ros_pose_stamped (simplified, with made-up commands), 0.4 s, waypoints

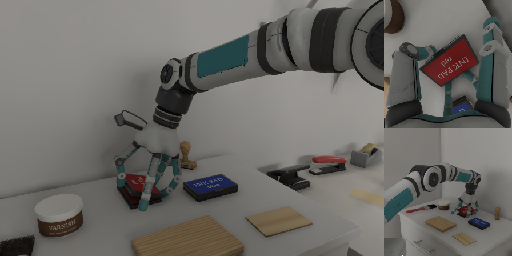R 418 702 893, -13 32 -94, 67 -67 -33, 83, tips 0 -51 147, 96 -31 142, 28 40 147, -28 40 146, -94 -30 144. Camera -162 411 1202, 92 28 -27, 29 -96 0
pose: {position: {x: 0.4183, y: 0.7025, z: 0.8926}, orientation: {x: -0.913, y: -0.366, z: 0.001, w: 0.178}}
gripper: {position: 0.0828}
thumb: {thumb_x: 0.0000, thumb_y: -0.0505, thumb_z: 0.1467}
index: {index_x: 0.0962, index_y: -0.0313, index_z: 0.1422}
middle: {middle_x: 0.0275, middle_y: 0.0400, middle_z: 0.1465}
ring: {ring_x: -0.0282, ring_y: 0.0403, ring_z: 0.1462}
little: {little_x: -0.0945, little_y: -0.0303, little_z: 0.1437}

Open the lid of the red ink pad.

pose: {position: {x: 0.4161, y: 0.7037, z: 0.8920}, orientation: {x: -0.922, y: -0.381, z: -0.052, w: 0.048}}
gripper: {position: 0.0858}
thumb: {thumb_x: 0.0000, thumb_y: -0.0499, thumb_z: 0.1465}
index: {index_x: 0.1005, index_y: -0.0329, index_z: 0.1394}
middle: {middle_x: 0.0290, middle_y: 0.0409, middle_z: 0.1465}
ring: {ring_x: -0.0307, ring_y: 0.0423, ring_z: 0.1462}
little: {little_x: -0.1000, little_y: -0.0326, little_z: 0.1398}
